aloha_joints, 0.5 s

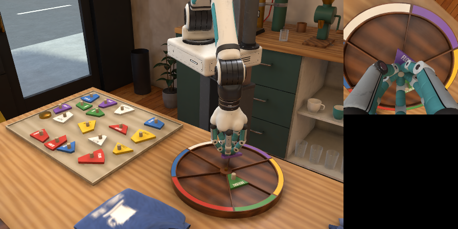R joints -66 43 93 3 45 -26, 285 533 77, -4 0 -100, 0 100 0, 7, tips 0 -12 146, 12 -4 146, 7 9 147, -6 8 147, -10 -3 147. Torso joints 758. Base. Camera 803 1179 637, -40 -79 -47, -88 47 -3
[-1.154, 0.759, 1.615, 0.053, 0.782, -0.455, 0.04, 0.000, -0.012, 0.146, 0.012, -0.004, 0.146, 0.007, 0.009, 0.147, -0.006, 0.008, 0.147, -0.010, -0.003, 0.147, 0.758, 0.000, 0.000, 0.000]

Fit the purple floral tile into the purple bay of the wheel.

[-1.186, 0.817, 1.572, 0.066, 0.762, -0.515, 0.00, 0.000, 0.000, 0.139, -0.006, 0.003, 0.134, -0.004, -0.006, 0.135, 0.005, -0.006, 0.135, 0.008, 0.002, 0.134, 0.758, 0.000, 0.000, 0.000]
